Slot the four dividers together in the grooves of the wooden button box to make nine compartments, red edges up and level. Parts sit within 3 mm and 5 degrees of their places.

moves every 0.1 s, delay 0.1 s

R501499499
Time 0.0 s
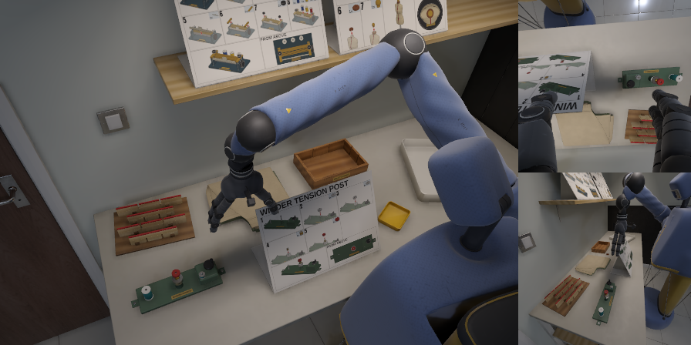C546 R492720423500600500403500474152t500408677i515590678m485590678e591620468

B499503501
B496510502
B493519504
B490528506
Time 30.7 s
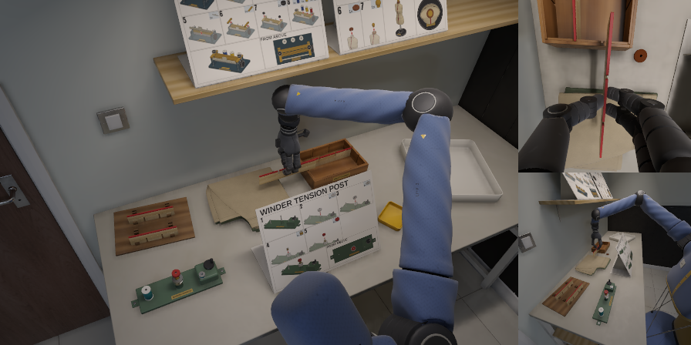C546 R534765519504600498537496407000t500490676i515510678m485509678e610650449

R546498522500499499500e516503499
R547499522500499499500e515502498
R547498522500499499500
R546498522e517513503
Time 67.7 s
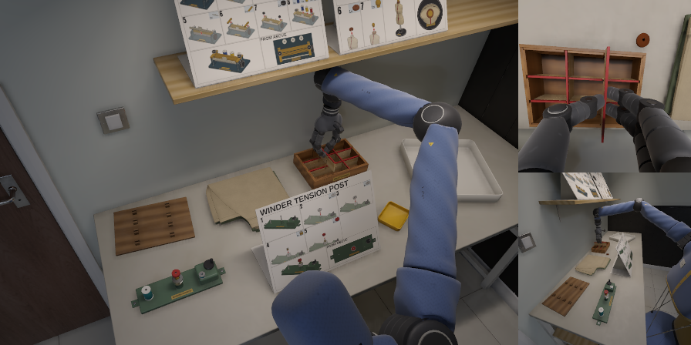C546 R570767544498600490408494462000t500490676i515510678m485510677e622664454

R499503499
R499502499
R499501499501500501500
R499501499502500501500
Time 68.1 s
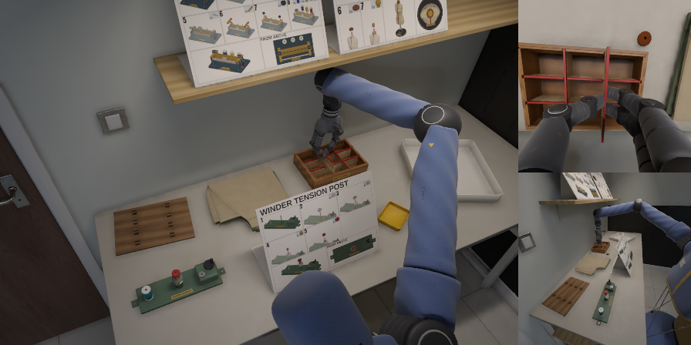C546 R570769544497599490408494462000t500490676i515510678m485510677e623665454

R500502498503500501500
R500502497503500501500
R501503497503500501500
R500503497503500501500
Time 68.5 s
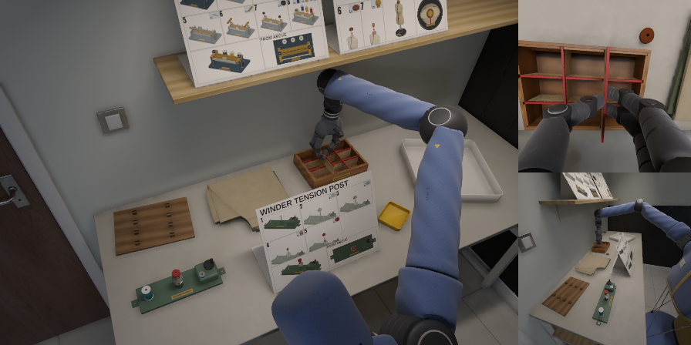C546 R571771544496600494408494462000t500490676i515510678m485510677e627666453

R500503497
R499503497501500501500
R499504498
R500504498
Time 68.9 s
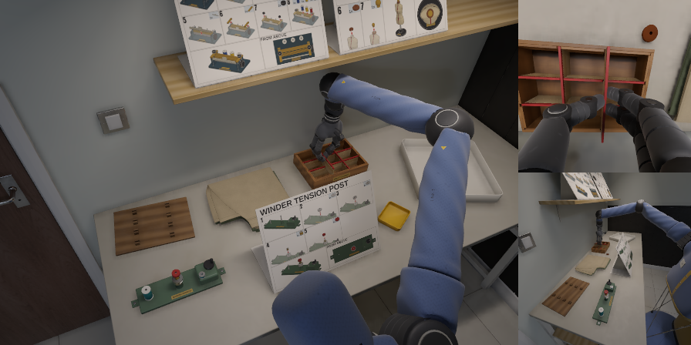C546 R570773543495600497408494462000t500490676i515510678m485510677e631667453

R500503499
R500503499
R500504498
R500504498
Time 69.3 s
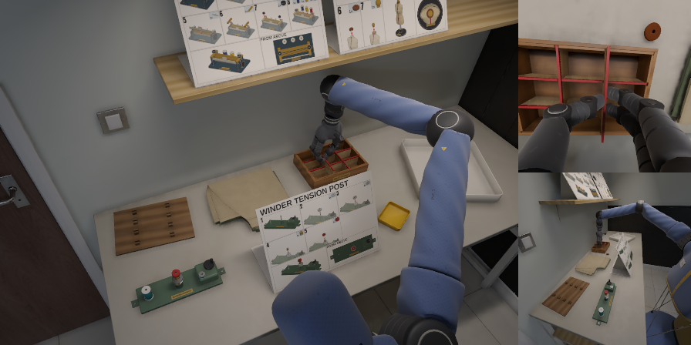C546 R571775544494600497408494462000t500490676i515510678m485510677e632669453

R499504498
R499504498
R500504499
R500504499m500476487e495503503
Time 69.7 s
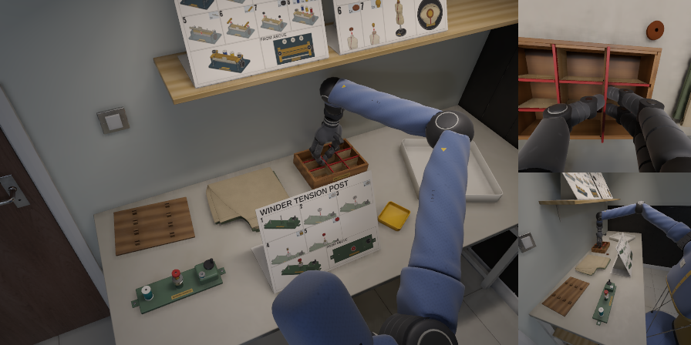C546 R571778543494600497408494462000t500490676i515510678m485510677e632670453

R499503498
R499503498
R500504498
R500504499
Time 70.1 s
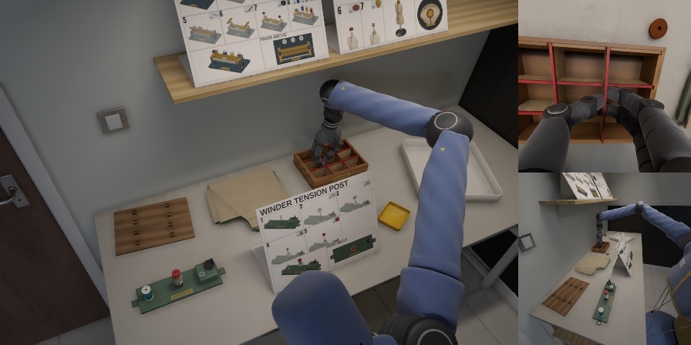C546 R571780543494600497408494462000t500490676i515510678m485510677e632670454

hold
hold
R499498498
hold
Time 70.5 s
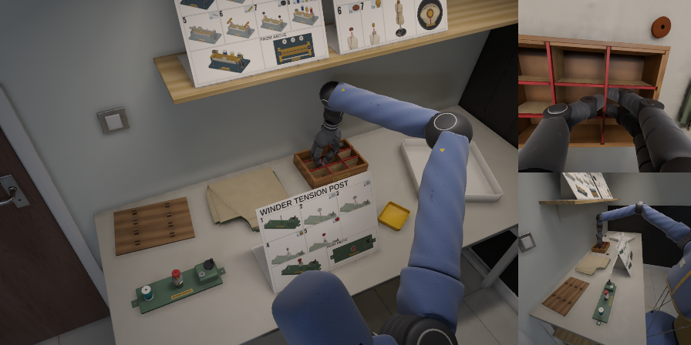C546 R571782543494600497408494462000t500490676i515510678m485510677e632671454

Rt500522489i500479490m500481491
Rt500508497i500492497m500492497
Rt500499500i500501500m500501500
Rt500498500i500502500m500502500
Rt500497500i500503500m500503500
Rt500497499i500504499m500504499
Rt500493500i500508500m500507500
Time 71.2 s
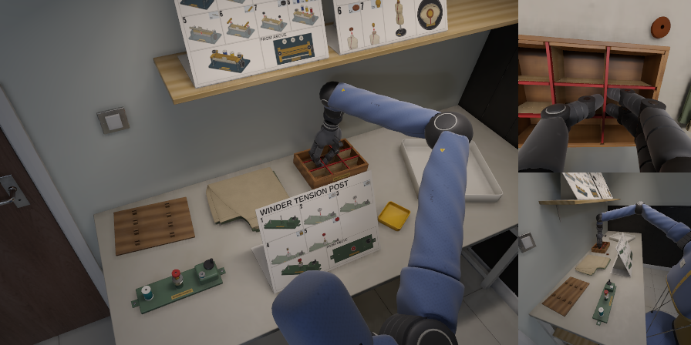C546 R571782543494600497408494462004t500486676i515512678m485513678e632671454

Ri500508499m500505500
Ri500507500
Ri500505500
R500497499
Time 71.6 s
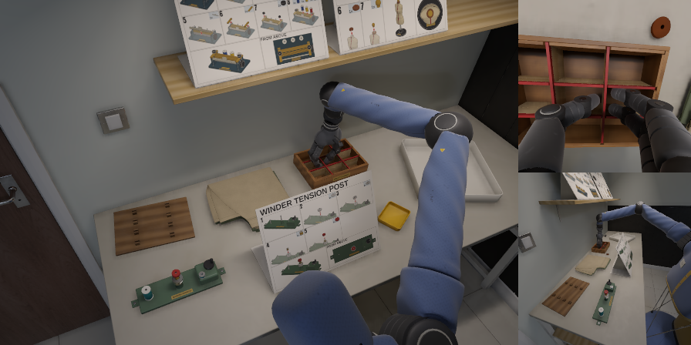C546 R571782543494600497408494462016t500480676i515520678m485518678e632671454

R500491499i500501500
R499482498i500499500
R498473490501500499500i500497500
R497469479501500498500
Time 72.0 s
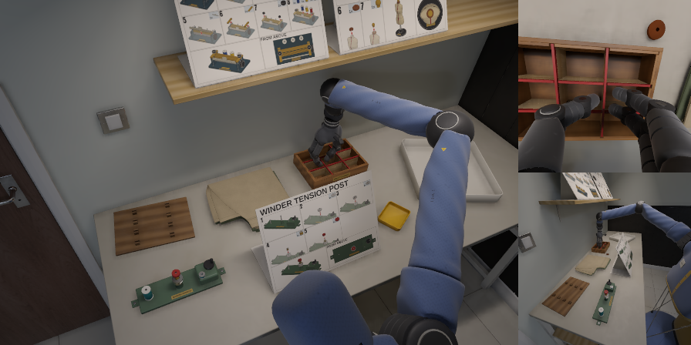C546 R571777543494600497408494461017t500480676i515522678m485518678e632669453

R496473469502500497500
R496482463502500496500e512486489
R496489469501500497500i500499500
R497492479500500498500
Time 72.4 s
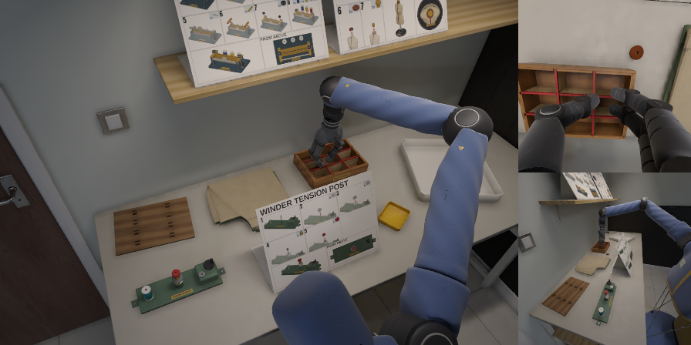C546 R569767530499600501408499461016t500480676i515519678m485518678e639662447

R499496489
hold
hold
R499498498
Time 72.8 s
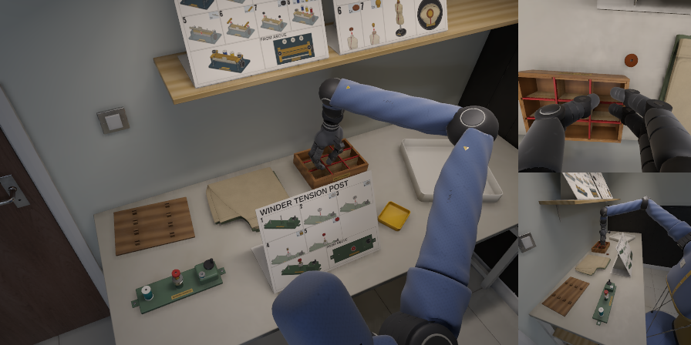C546 R569766526500600500408500461016t500480676i515519678m485518678e641661446

hold
hold
hold
hold
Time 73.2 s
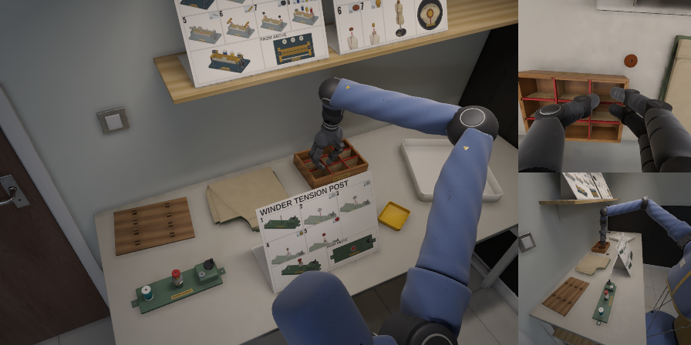C546 R569766526500600500408500461016t500480676i515519678m485518678e641661446

hold
hold
hold
hold
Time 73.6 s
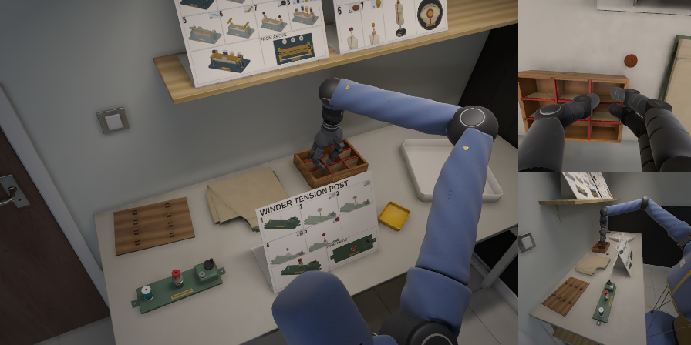C546 R569766526500600500408500461016t500480676i515519678m485518678e641661446

done
